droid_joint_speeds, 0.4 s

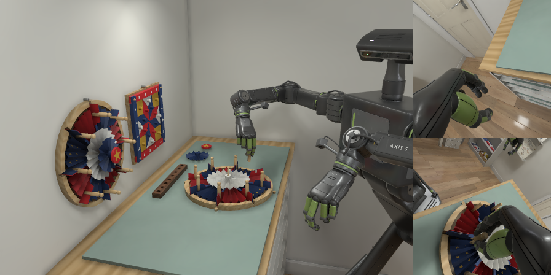R joints 89 88 -86 108 123 -75 -64, 358 -350 983, 1 -2 -100, 16 99 -1, 3, tips 15 37 124, 25 55 126, 6 53 124, -10 43 56, -22 42 51. L joints 109 60 -102 134 62 -86 91, 419 220 1007, 1 1 -100, -97 -25 -1, 30, tips 15 -24 124, 24 -69 126, 6 -69 125, -10 -40 66, -22 -39 59. Torso joints 404. Base. Camera 926 898 1511, -28 -90 -32, -95 31 -3

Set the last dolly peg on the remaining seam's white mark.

[-0.11, -0.13, -0.01, 0.03, 0.09, -0.22, -0.56, 1.00, 0.002, -0.004, 0.002, -0.001, -0.003, -0.002, -0.001, 0.006, 0.001, 0.000, 0.000, 0.000, 0.000, 0.000, 0.000, 0.00, 0.00, 0.00, 0.00, 0.00, 0.00, 0.00, 0.68, 0.000, 0.000, 0.000, 0.000, 0.000, 0.000, 0.000, 0.000, 0.000, 0.000, 0.000, 0.000, 0.000, 0.000, 0.000, 0.000, 0.000, 0.000, 0.000]
